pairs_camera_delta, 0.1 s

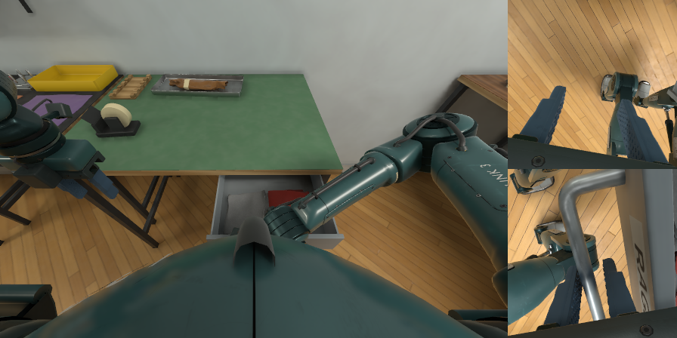R 50 233 456, 0 64 77, -1 -77 64, 23. L -319 46 365, 0 64 77, 100 0 0, 55. Base. Head 0 50. Camera 1232, 0 -64 -77

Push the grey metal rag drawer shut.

R: position x=+0 y=+0 z=+0 rotation rx=+0.0 ry=-0.1 rz=+0.1 grip=-4 | L: rotation rx=+0.0 ry=-0.1 rz=+0.0 | base forward=+0 left=+0 turn_left=+0.0 | head pan=+0.1 tilt=+0.0
